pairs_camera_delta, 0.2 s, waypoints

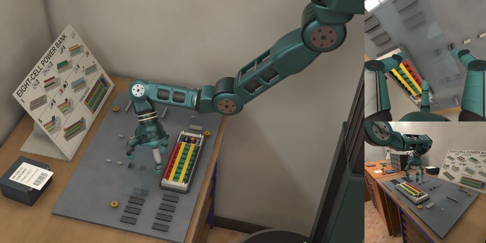R -96 118 1615, 2 72 69, -36 -64 68, 96, tips 0 -53 152, 59 34 152, -41 24 152. Base. Camera 1267, 0 -73 -68

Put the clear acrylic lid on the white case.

position x=-3 y=+2 z=-3 rotation rx=-0.2 ry=-2.1 rz=-0.7 grip=-15 thumb thumb_x=+0 thumb_y=+8 thumb_z=-1 index index_x=-28 index_y=-16 index_z=-2 middle middle_x=+14 middle_y=-8 middle_z=-3
